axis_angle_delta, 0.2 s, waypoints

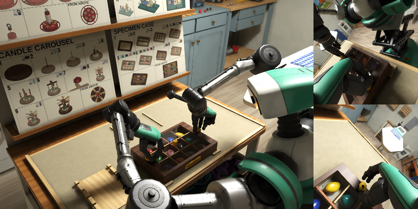R 459 -12 68, 0 -1 -100, 17 -99 1, 33, tips 16 22 125, 24 71 125, 6 70 125, -10 41 66, -22 39 59. L 476 241 70, -2 -1 -100, 49 87 -2, 0, tips 27 -46 120, 23 -55 124, 6 -58 125, -10 -43 56, -22 -42 51. Base. Camera -51 764 709, 60 -62 -50, -72 -70 1

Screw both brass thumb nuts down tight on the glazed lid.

right position: 0.1 0.0 -0.1; rotation: -0.01 1.00 0.01 0.1; gripper: 3.3; thumb: 0.0 0.0 0.0; index: 0.0 0.1 0.0; middle: 0.0 0.0 0.0; ring: 0.0 0.0 0.0; little: 0.0 0.0 0.0
left position: 0.5 0.0 0.1; rotation: -0.01 -0.09 -1.00 9.1; gripper: 0.1; thumb: -1.1 -0.5 -0.1; index: 0.0 0.3 -0.1; middle: -0.1 0.9 -0.4; ring: 0.0 0.1 0.0; little: 0.0 0.0 0.0
base: 0.0 0.0 0.0
